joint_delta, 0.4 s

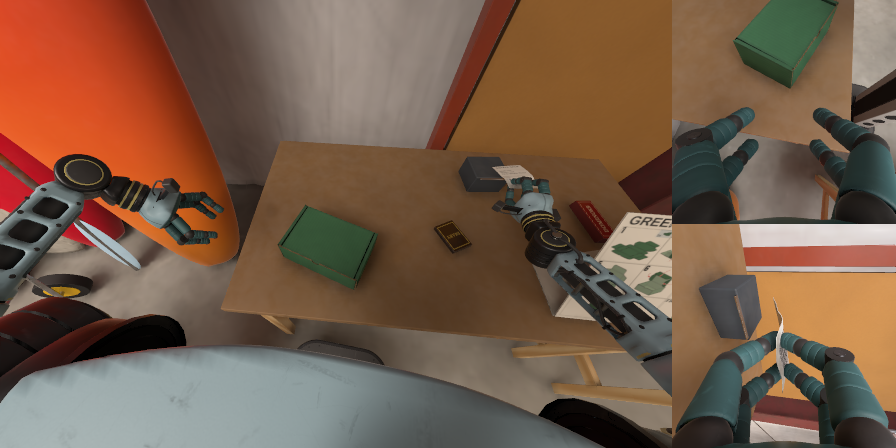R joints 13 61 -33 94 -43 -25 106, 628 -415 176, 99 -9 -14, 14 1 99, 0, tips 19 -8 132, 19 3 129, -19 6 130, -19 -6 130. L joints -39 62 39 111 107 -83 16, 358 361 177, 16 -62 -77, -97 -26 0, 56, tips 19 36 131, 19 -36 131, -19 -35 131, -19 36 131. Torso joints 706. Base. Head 10 57. Camera 121 11 633, 53 10 -84, 17 -98 0

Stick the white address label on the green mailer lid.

R503495500492498505501500t500509496i500490495m500488493r500514493 L503505495500501504503501t500500500i500500500m500500500r500500500 B452596438
